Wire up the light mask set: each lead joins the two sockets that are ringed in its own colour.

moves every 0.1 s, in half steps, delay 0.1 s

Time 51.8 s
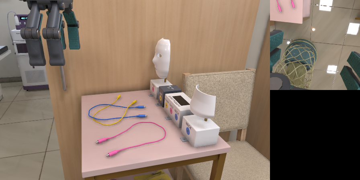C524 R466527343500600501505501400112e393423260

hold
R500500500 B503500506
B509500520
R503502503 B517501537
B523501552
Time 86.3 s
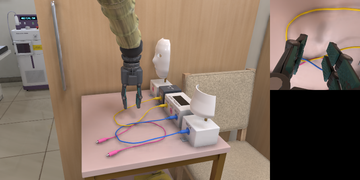C524 R498599437501600500598499519040e476479338

R471502450499420502500e514508442
R471502450499422502500e513508444
R468502450499422502500e512510443
R468502450499420502500e510510442
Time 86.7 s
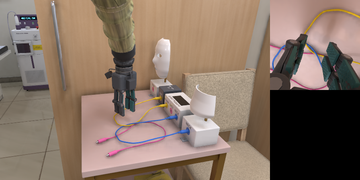C524 R491600426501600500570500572040e479480325

R468502450499420502500e509510443
R468502450499420502500e508512445
R469502448500420500500e505510446
R469502448500420500500e503508445
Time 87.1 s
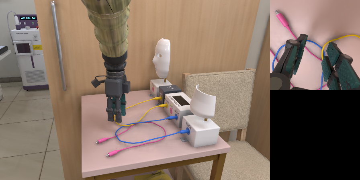C524 R484600415500600500517500599040e481482312

R470502451499424502500e503510449
R472502455499428502500e501510455
R481502468499446502500e500506464
R487500480499466502500e500504478
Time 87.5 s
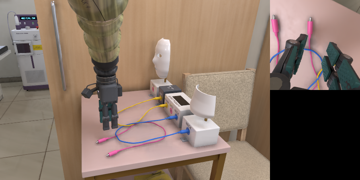C524 R478601404500600500460500592040e482484301

R494500491499484502500e501502491
Re501500496
R500500500500500500500
hold
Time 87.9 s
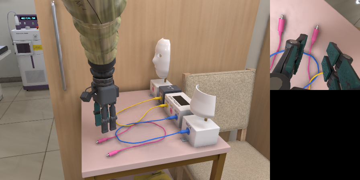C524 R476601402500600500446500584040e482484298

R500502500500500500484
R501516498
R503532495
R503540492500498500500
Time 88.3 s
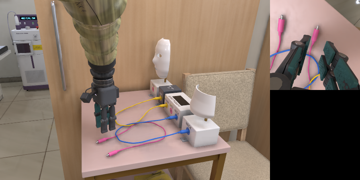C524 R476602401500600500446500584024e482485298

R502542494e509526504
R499536497e508524506
R500528500e506516506
R499518502e504510505
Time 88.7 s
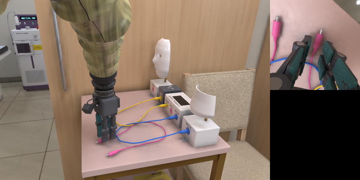C524 R477611400500600500445500583024e484490299

R499510502e502506504
R500504500e501502503
Re501504503
hold
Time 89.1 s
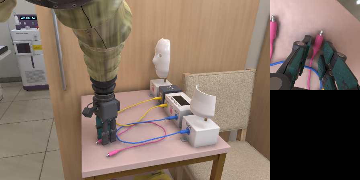C524 R477613400500600500445500583024e484491300

R500502500498500499490
R500502500498500499490
R500502500500500500478
R500502500
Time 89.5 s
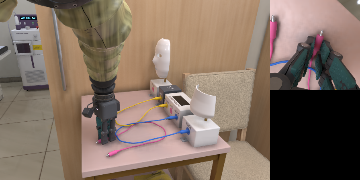C524 R477613400500600500445500583012e484491300

hold
hold
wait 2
R488472492
R477444485e486464474
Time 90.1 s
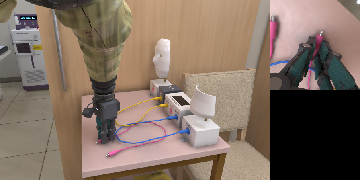C524 R477613400500600500445500583011e484491300

R470424480e482456466
R469422482497502501500e481456468
R475430491497512501500
R486440507496524499500
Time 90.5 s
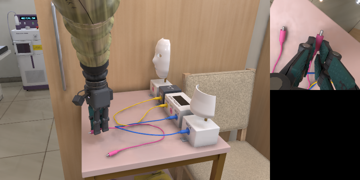C524 R471599396501600500445500584011e480482293

R504460534492546497500
R519482558488566497500e496472586
R527496571485576497500e497486602
R531498573487578498500e496494603
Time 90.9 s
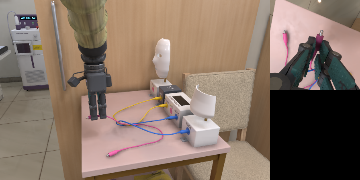C524 R471590403501600494475506597011e478474302

R529498572487578498500e495500598
R530498575487580501500e495506595
R528500576488580504500e495514588
R530498575489578505500e497520577
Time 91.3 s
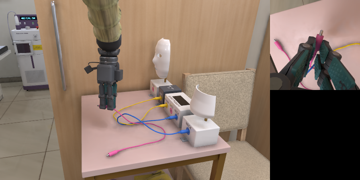C524 R478590418494599484534517592011e477474324

R531498573490578508500e498526568
R530498575492580509500e500532562
R530500575493580510500e501534553
R530500575495580511500e501534546
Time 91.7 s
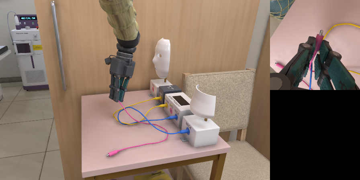C524 R485589435478596484579527555011e476480340

R530498575497580512500e502534537
R528498576498580513500e503534528
R530498578501580513500e503530521
R531500576504580512500
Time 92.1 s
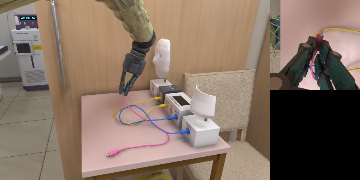C524 R492589451463593499593537500011e476487349

R533506577507582512500
R533518577509582511500
R533536577511582509500
R534550575512582508500
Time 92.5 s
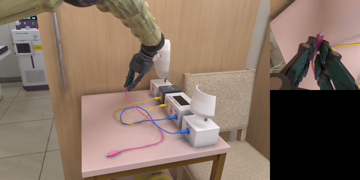C524 R500592470463588529568547444011e476494354

R533556573513578506500e501526520
R531556569512572503500
R525544550511556502500
R513528530507536500500
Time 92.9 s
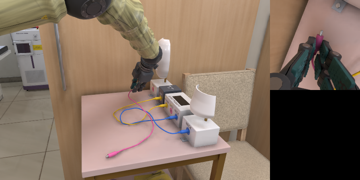C524 R506602484478584550532554422011e476498359

R506514513504518498500
hold
hold
hold
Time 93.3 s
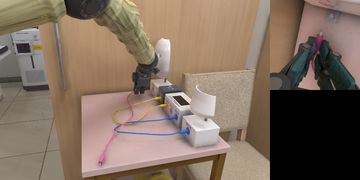C524 R508606489488582556518557420011e474498362

hold
hold
R513500509
R527502518
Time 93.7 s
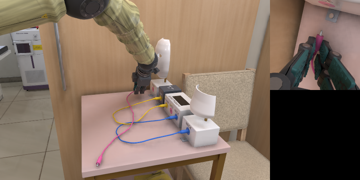C524 R508606488488582556518557420011e474498362

R533502519
R533502515
R528498509
R521500504
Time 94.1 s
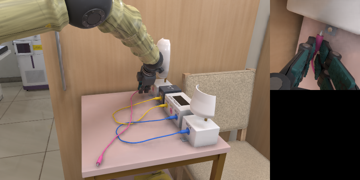C524 R515607492487582555518557420011e474503365

R521498504
R518498505
R523498505
R524500507
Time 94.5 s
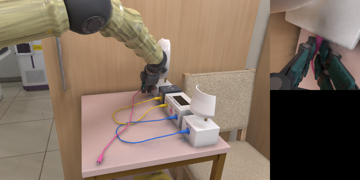C524 R518607493487582555518557420011e474507367

R520500506
hold
hold
R509500504
R503500502
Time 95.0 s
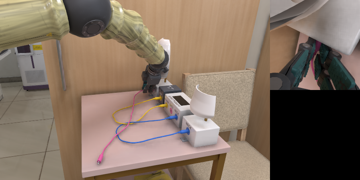C524 R520607493486582555518557420011e474508367

R499500502
R497500501
hold
hold
